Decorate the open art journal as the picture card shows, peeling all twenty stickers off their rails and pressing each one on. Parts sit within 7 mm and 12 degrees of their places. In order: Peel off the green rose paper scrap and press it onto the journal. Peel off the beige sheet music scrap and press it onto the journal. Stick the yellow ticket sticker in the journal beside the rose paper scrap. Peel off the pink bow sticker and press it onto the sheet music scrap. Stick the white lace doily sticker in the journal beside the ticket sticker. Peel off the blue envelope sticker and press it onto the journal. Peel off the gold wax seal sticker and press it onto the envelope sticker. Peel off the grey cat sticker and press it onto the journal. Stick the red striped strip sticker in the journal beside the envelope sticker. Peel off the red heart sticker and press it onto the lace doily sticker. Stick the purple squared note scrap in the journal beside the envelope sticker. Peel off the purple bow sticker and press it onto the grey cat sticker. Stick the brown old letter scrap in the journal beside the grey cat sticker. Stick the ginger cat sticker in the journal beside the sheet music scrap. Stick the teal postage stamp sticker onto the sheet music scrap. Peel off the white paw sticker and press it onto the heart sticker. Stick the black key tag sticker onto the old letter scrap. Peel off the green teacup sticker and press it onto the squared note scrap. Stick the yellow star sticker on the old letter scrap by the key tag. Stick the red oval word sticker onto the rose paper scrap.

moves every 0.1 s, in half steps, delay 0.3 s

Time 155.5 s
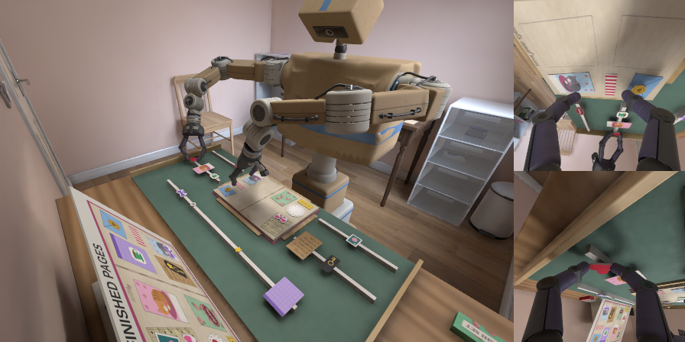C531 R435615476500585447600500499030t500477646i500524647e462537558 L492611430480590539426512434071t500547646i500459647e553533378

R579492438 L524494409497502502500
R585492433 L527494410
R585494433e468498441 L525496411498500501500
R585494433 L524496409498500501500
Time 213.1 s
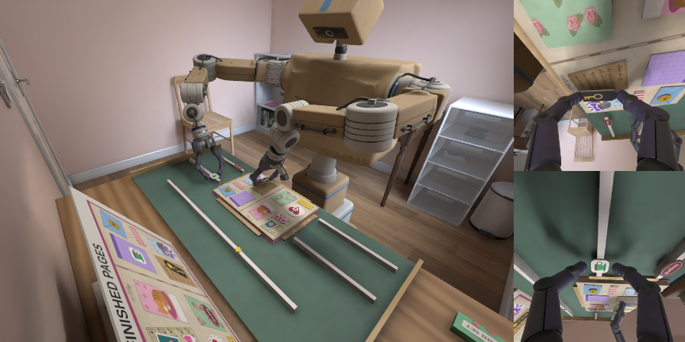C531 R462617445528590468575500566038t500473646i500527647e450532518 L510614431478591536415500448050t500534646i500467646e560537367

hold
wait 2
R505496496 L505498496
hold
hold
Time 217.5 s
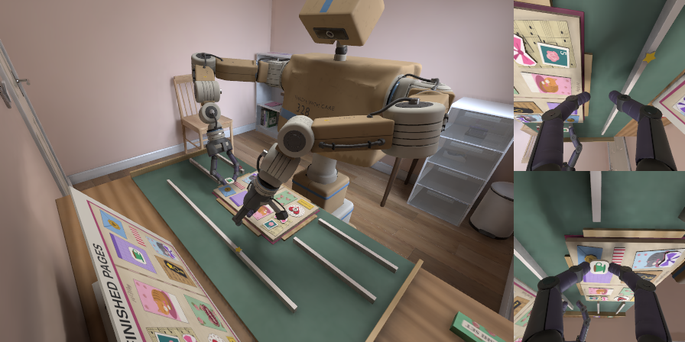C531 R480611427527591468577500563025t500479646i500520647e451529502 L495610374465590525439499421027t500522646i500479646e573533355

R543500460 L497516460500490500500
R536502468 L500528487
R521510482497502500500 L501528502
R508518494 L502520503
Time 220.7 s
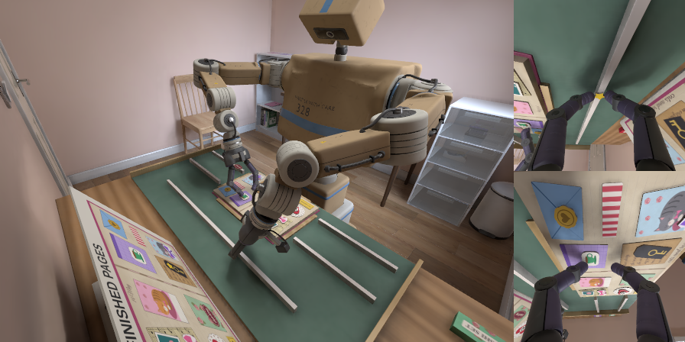C531 R497613417532590471579492560035t500474646i500526647e456533486 L493617356464591521449500414014t500516646i500485646e570537357

hold
hold
R502488503t500499501 L502494503
R502476506e500478500 L502488503
R496476521500498500500e495482516 L502478503
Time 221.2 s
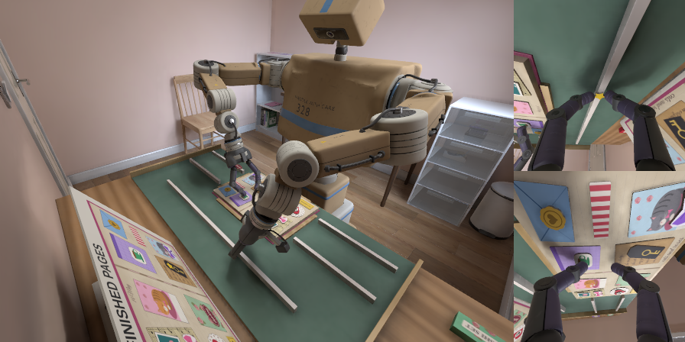C531 R498614417532590471579491560035t500474645i500526647e456533486 L493617356464591521449500414014t500516646i500485646e570537357

R490486540498498501500e486488535 L505472506
R486492561498498501500e479498556 L510476533500502500500
R483490568498496504500 L515482564500504500500e513488488
R483496573498496504500 L523490590500506500500
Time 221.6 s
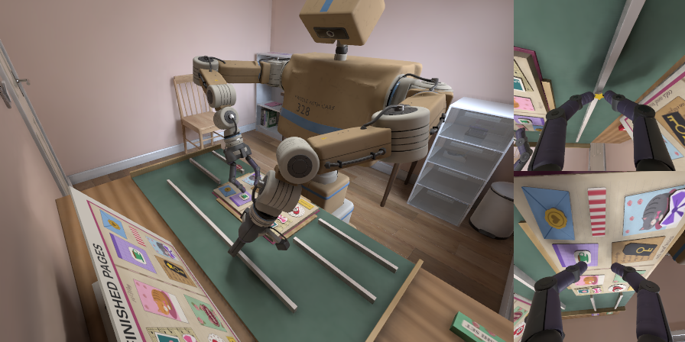C531 R497611420533590472579491561036t500473646i500526647e456530487 L493615356463591521449500414014t500515646i500485646e570536357

R483494573498496504500 L525488604500506500500
R481498572 L527492610500508500500
R481498572500496503500 L526492611500508500500
R483500573497496502500 L526494611502508499500
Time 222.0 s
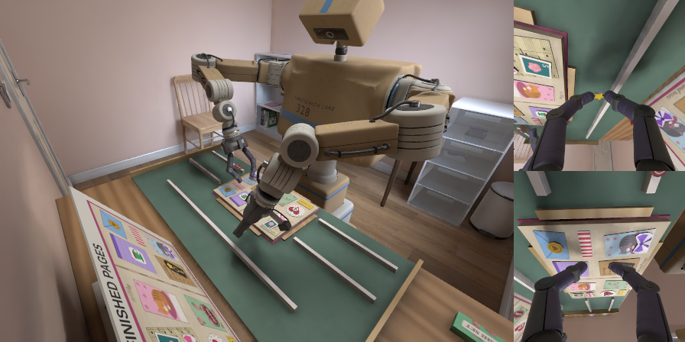C531 R492610435531590470578495563036t500473646i500526647e451529504 L496612373464591522446499416014t500515646i500485646e574534353

R483500570497496502500 L526494608502508499500
R483502570500496503500 L526496611502508499500
R485504569500496503500 L526498611502508499500
R487504562498498504500 L527500610500508500500
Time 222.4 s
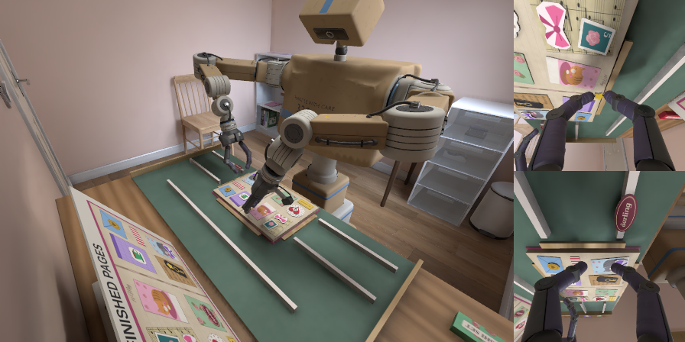C531 R489610448530590469576497564036t500473646i500526647e450530516 L500611393465591524443499418014t500515646i500485646e573534354

R488506551 L525500606501508502500e462502539
R493516530 L524502595
R500528510 L521504577502506499500
R503528500 L514510545
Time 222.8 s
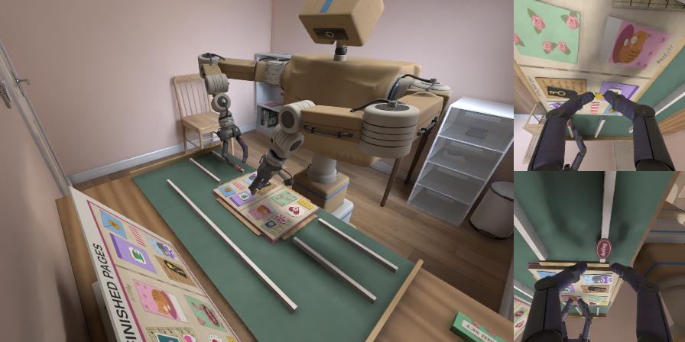C531 R485611462528590468575500566036t500473646i500526647e451532533 L504611416467591525438499421014t500515646i500485646e566536360

R502520499 L506516515
L504512502
hold
hold
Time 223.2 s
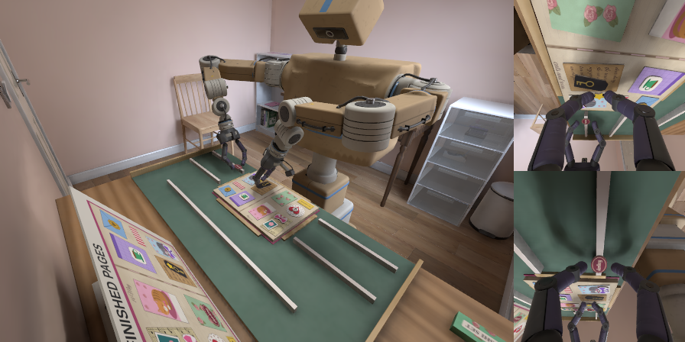C531 R484616464528591468575500566036t500473646i500526647e452534536 L507613429468591527436500423014t500515646i500484646e560536367

hold
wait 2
R503498498500498500500 L502498499
L502498496
hold
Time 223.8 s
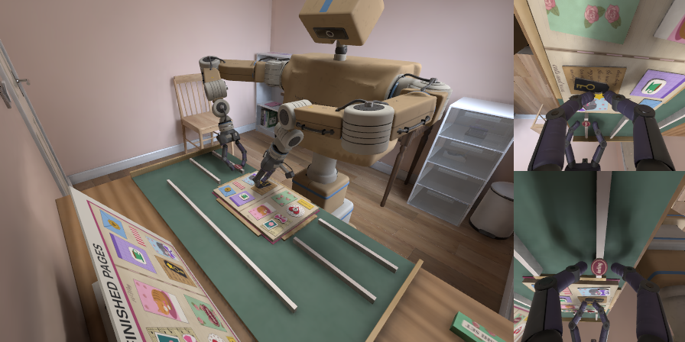C531 R484617464528591468575500566036t500473646i500526647e452535536 L507614429468591527436500423014t500515646i500484646e560538367

R504496499
hold
hold
Rt500506500i500494500 Lt500499500i500502500
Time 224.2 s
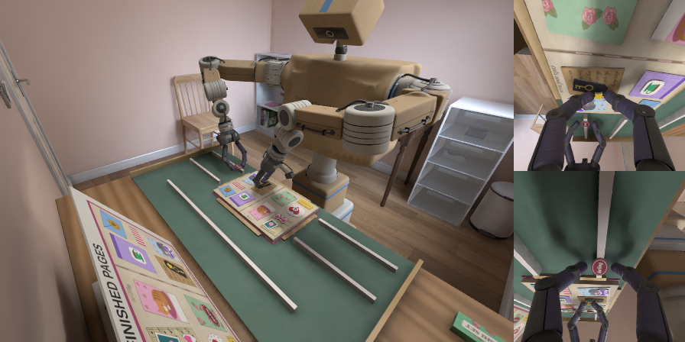C531 R484617464529591469575500567036t500473646i500526647e452535535 L507614429468591527436500423014t500515646i500484646e560538367

R502498499 Lt500501500i500501500
Rt500506500 Lt500502500i500498500
Rt500503499i500497499 Lt500504500i500496500
Rt500503499i500496499
Rt500503499i500495499 Lt500504500
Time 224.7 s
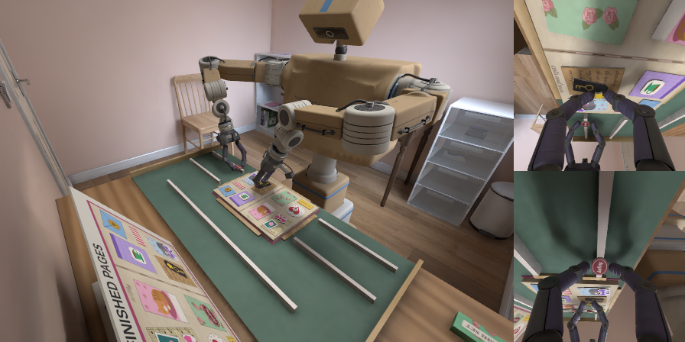C531 R484617464529591469575500567027t500478646i500521647e452535535 L507614429468591527436500423015t500516647i500484646e560538367

hold
Li500499500
L500494497497500502500
L497486492495500506500
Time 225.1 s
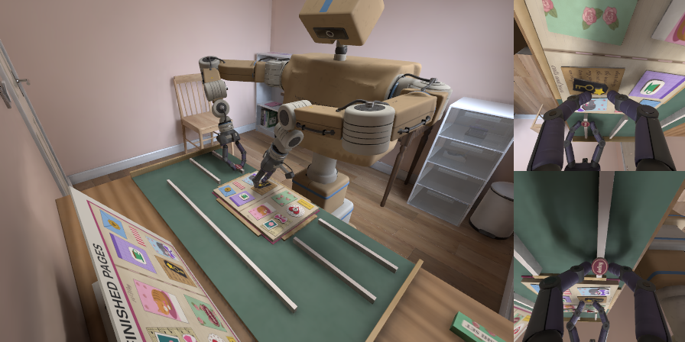C531 R484617464529591469575500567023t500480646i500520647e452535535 L507614429468591527436500423023t500521647i500480646e560538367

L492484486490500510500
L487490480487500512500
L490500483487500510500
L496506491
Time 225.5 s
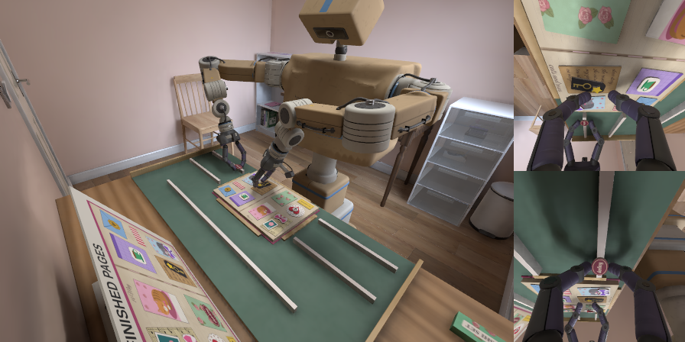C531 R484617464529591469575500567023t500480646i500520647e452535535 L506613428465590525436496423025t500522646i500480647e560537367

L500506497
hold
L502500499
hold
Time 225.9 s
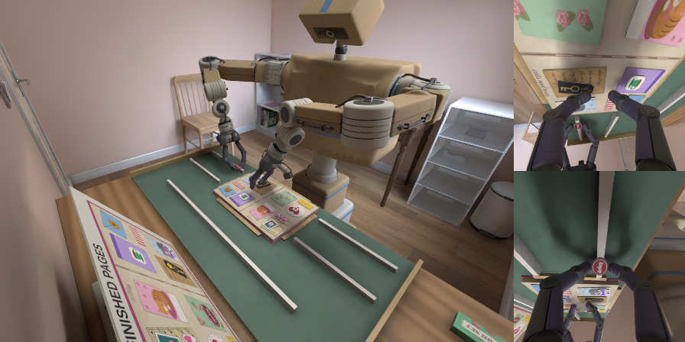C531 R484617464529591469575500567023t500480646i500520647e452535535 L504613425461590519436488424025t500522646i500480646e559536368

Li500499501
R503494500 L502494499t500511500i500486501
R503490500 L502484499t500523500i500470500
R503484500 L510476493t500528499i500460497
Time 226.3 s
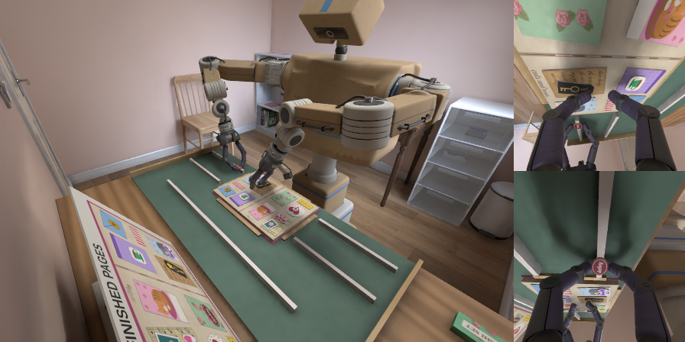C531 R484617464529591469575500567023t500480646i500520647e452535535 L504613425461590519436488424025t500522646i500480646e559536368

R503474500 L522474476500502500500i500477498
R513472488e496480485 L533474460502504499500i500492499
R532480469 L542472449503504498500t500503500i500503501
R550488447501498502500 L545470444505504496500
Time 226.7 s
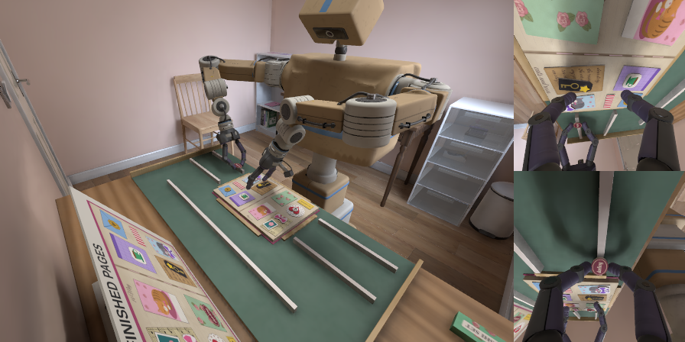C531 R484615464529590468575500567023t500480646i500520647e452534536 L505610424461590519436488424078t500546646i500450646e560534367

R563490435500496500500 L544470442503506498500
R569490428500496500500 L542470443502506496500
R570492427500496500500 L543470445502506496500e562480459
R570494427498496501500 L543472445502504496500e564478462
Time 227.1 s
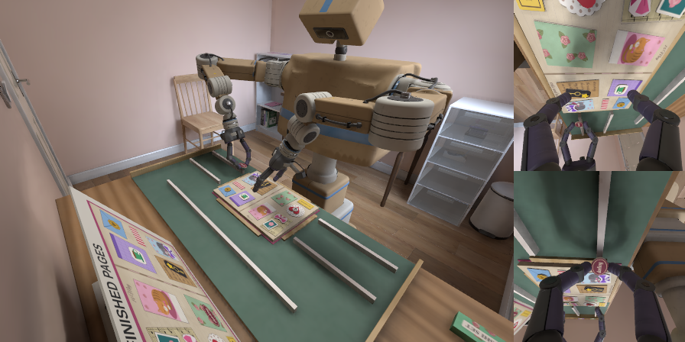C531 R491612456528591469574500567023t500480646i500520647e451531527 L513605413463590522434491426085t500551646i500449646e569531358

R570494427497496500500e521496392 L545474444503504498500
R570496427499496498500e526494395 L546476445505506496500
R567498427500496500500 L543476445504506495500
R569498428 L542476446502506496500
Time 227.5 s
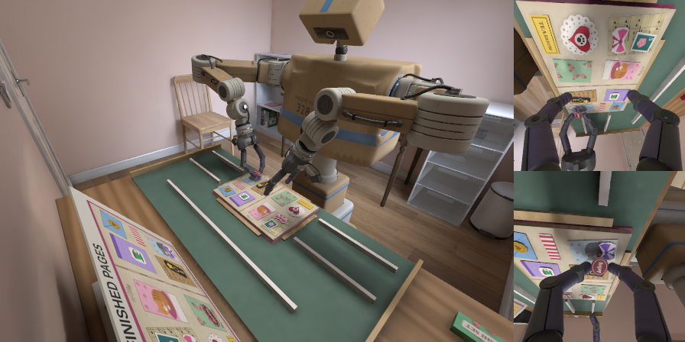C531 R505611441529591470572500569023t500480646i500520647e451531504 L522599402465590525431493428085t500551646i500450646e582527349

R569500428498498501500 L542476446502504496500
R567500432497496500500 L543476445502504496500
R557502442 L542478446502506496500
R538506461 L538482451503506498500
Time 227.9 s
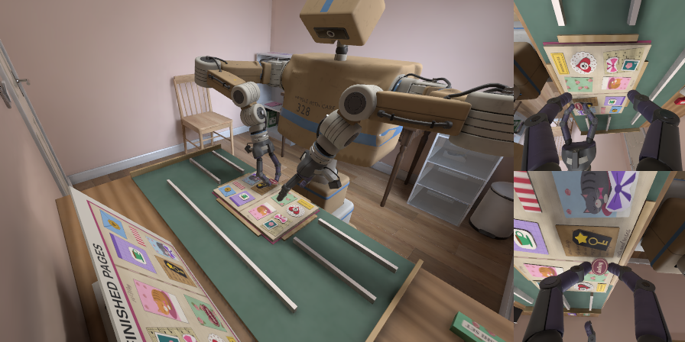C531 R521611424530591471570500571023t500480646i500520647e461530477 L532594389468590529428497431085t500551646i500450646e601525342

R517514482 L533484458502504496500
R503516498 L524488472500502497500
L512492489
hold
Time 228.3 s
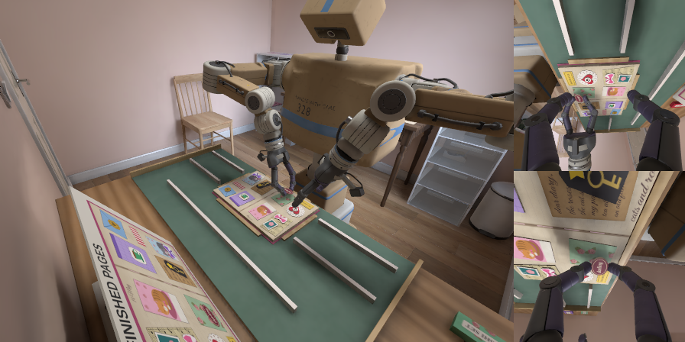C531 R530613415531591471569500572023t500480646i500520647e468532468 L540591379471590531426499433085t500551646i500450646e610524341

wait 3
R501498504
R498498507 L498496507
hold
hold
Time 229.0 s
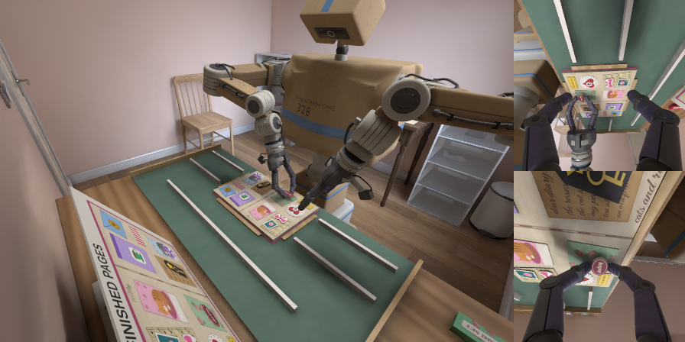C531 R530615415531591471569500572023t500480646i500520647e468534468 L542590376472591532425500434085t500551646i500450646e614524341

L500498503
hold
Rt500502500
Rt500501500i500499500
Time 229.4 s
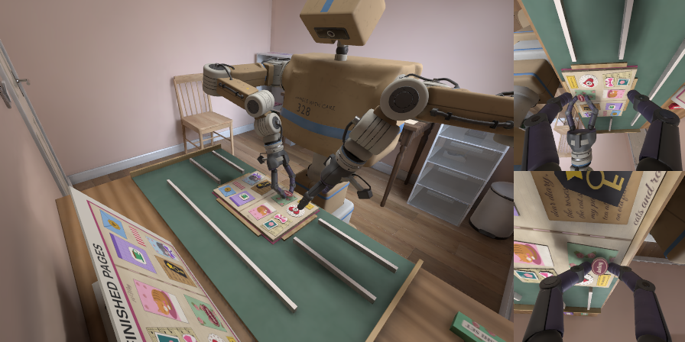C531 R530615415531591471569500572023t500480646i500520647e468534468 L541590376472591532425500434085t500551646i500450646e613524341

Rt500499500i500501500
Rt500497500i500503500
Rt500495500i500505500
Ri500504500
hold
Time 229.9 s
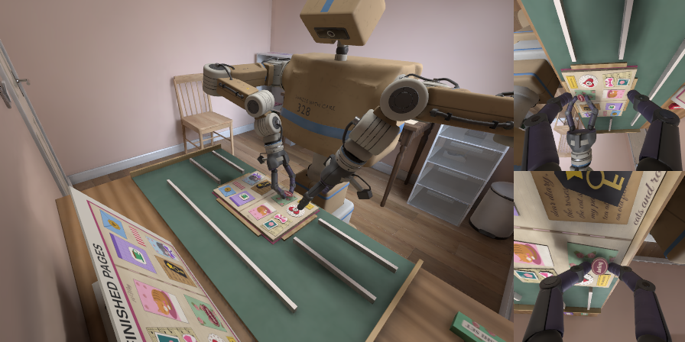C531 R530615415531591471569500572025t500479646i500521647e468534468 L541590376472591532425500434085t500551646i500450646e613524341

hold
hold
R496492498498498504500
R491486492495498506500
R484486485492500509500
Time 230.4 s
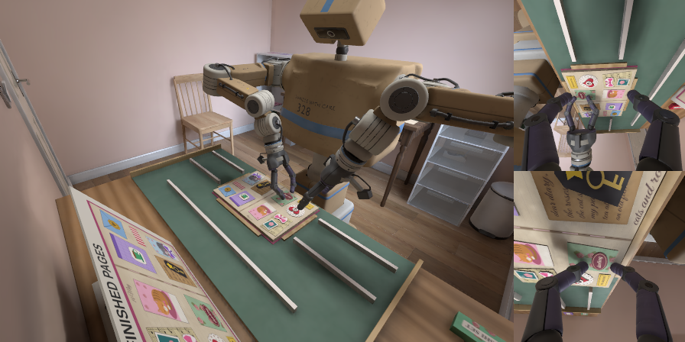C531 R530615415531591471569500572033t500475646i500525647e468534468 L541590376472591532425500434085t500551646i500450646e613524341

R478494481488500511500
R485502486
R494508495495500504500
R498506501
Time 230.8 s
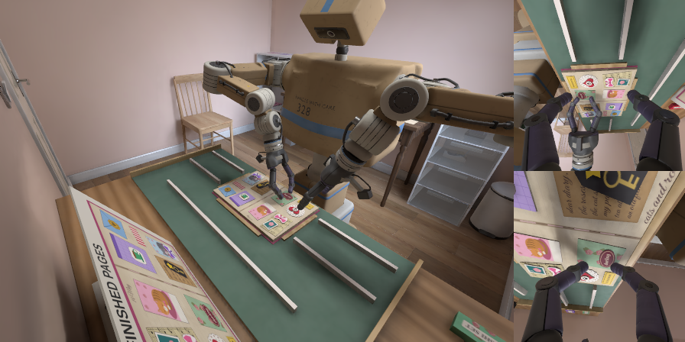C531 R527613412527591467568506573034t500475646i500525647e468532468 L542590376472591532425500434085t500551646i500450646e613524341

hold
Ri500499500
hold
Rt500495500i500504500
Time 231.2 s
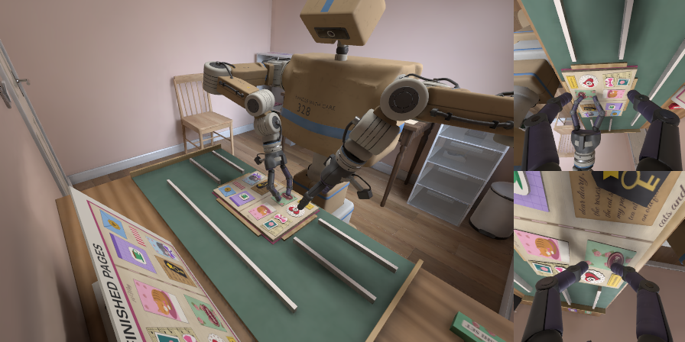C531 R526614411525590464568510573034t500475646i500525646e468533468 L542590376472591532425500434085t500551646i500450646e613524341

R500490503t500483500i500518500
R496476505t500475500i500532499e500478503 Le497502500
R480466520500502500500i500528499e484472522
R457464540502502499500i500513499e464472549
R435462557502504496500i500501500e449472578
R422458566504504495500e448474594 Le498498501
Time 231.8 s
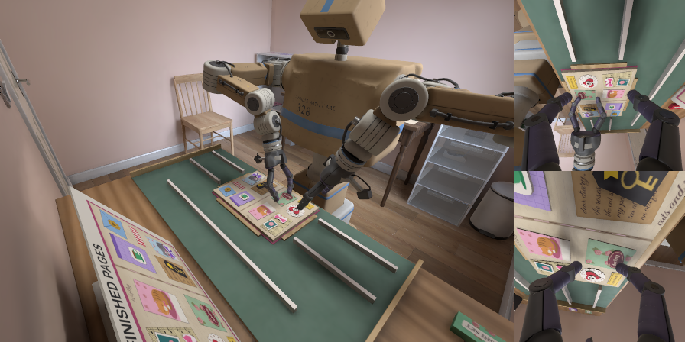C531 R525611411524590464568510572073t500456647i500545647e467529470 L541590376472591532425500434085t500551646i500450646e613524341

R415454569505504496500
R417458570505504496500
R417462570505504496500
R414460572505504496500
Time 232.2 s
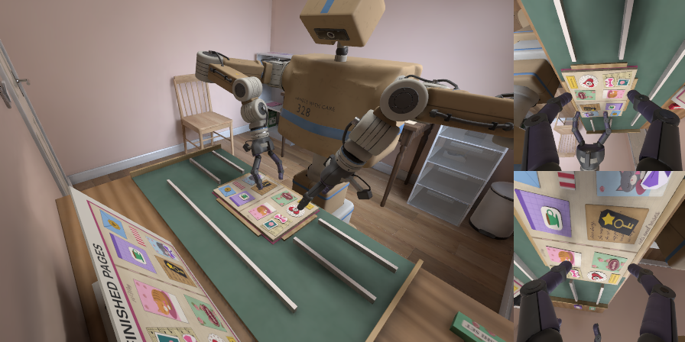C531 R513604421525590465570508571086t500449646i500552646e459525482 L541590376472591532425500434085t500551646i500450646e613524341

R414462572505504496500
R417466570505504496500
R426472561505504496500
R437476553505504496500e506492561
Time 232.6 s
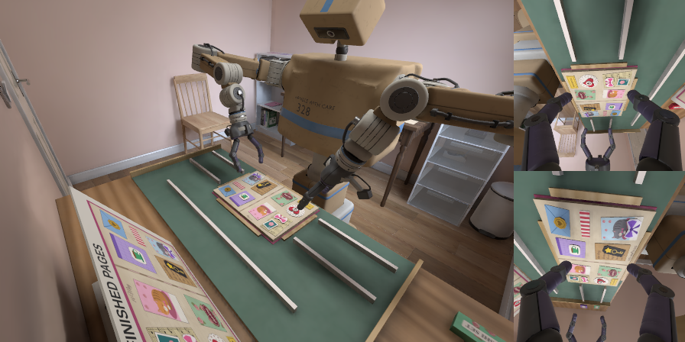C531 R493595436526590466573504568085t500449646i500551646e451521511 L541590376472591532425500434085t500551646i500450646e614524341

R462484533e505492534
R487492512502500499500e502496509
hold
hold
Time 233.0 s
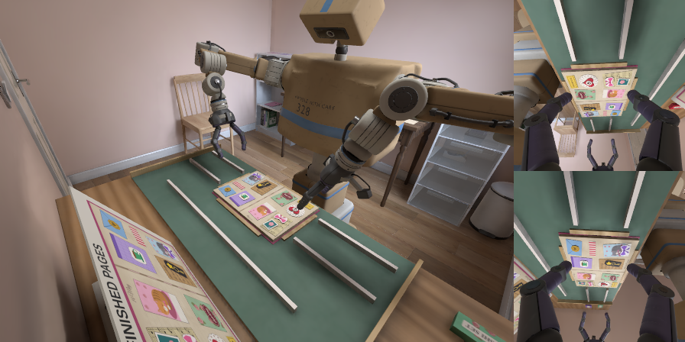C531 R479591447528591468575501566085t500449646i500551646e452520523 L541590376472591531425500434085t500551646i500450646e613524341

hold
hold
hold
hold
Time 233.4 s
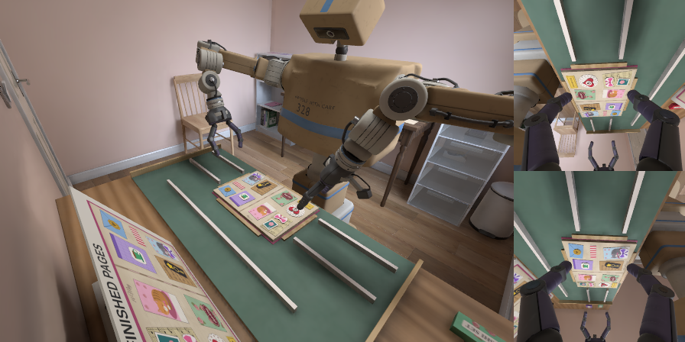C531 R478590448528591468575500566085t500449646i500551646e452519525 L541590376472591531425500434085t500551646i500450646e613524341

hold
hold
hold
hold
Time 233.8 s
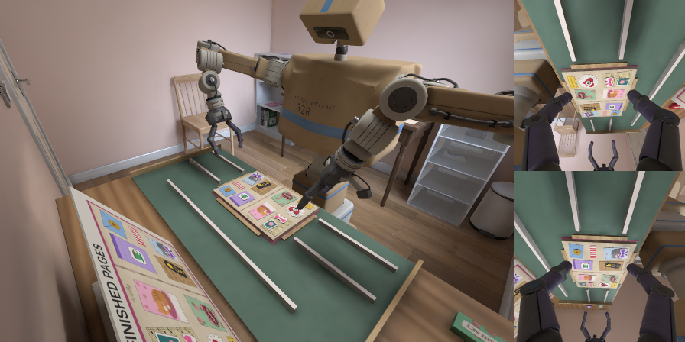C531 R478590448528591468575500566085t500449646i500551646e452519525 L541590376472591531425500434085t500551646i500450646e613524341

hold
hold
hold
hold
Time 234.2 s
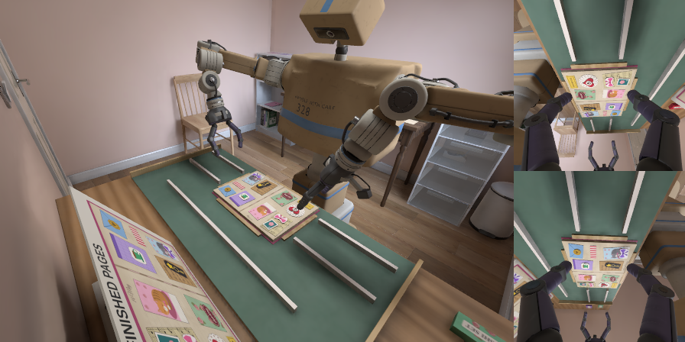C531 R478590448528591468575500566085t500449646i500551646e452519525 L541590376472591531425500434085t500551646i500450646e613524341

done
